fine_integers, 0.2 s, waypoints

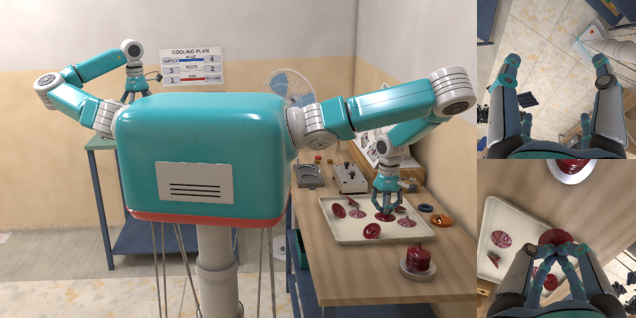R 230 -487 131, 1 0 -100, 1 100 0, 5, tips 0 -10 122, 9 0 120, 0 8 120, -10 0 121. L 368 356 398, 0 0 -100, 0 -100 0, 126, tips 0 73 123, 73 0 123, 0 -73 123, -73 0 123. Base. Camera -1036 -324 796, 91 21 -37, 21 -98 -5
22955,-48706,13077,80,31363,-6,477,0,-998,12175,891,0,12031,0,819,12033,-953,0,12058,36769,35577,39760,-31415,-2,32,12610,0,7272,12312,7278,0,12309,0,-7277,12310,-7279,0,12309,0,0,0

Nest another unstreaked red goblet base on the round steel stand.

13396,-54782,13812,2,31417,7,0,0,-429,11884,229,0,11663,0,156,11655,-281,0,11684,36834,35575,39712,-31414,3,3,12610,0,7273,12311,7281,0,12308,0,-7277,12309,-7280,0,12308,-16,-7,11
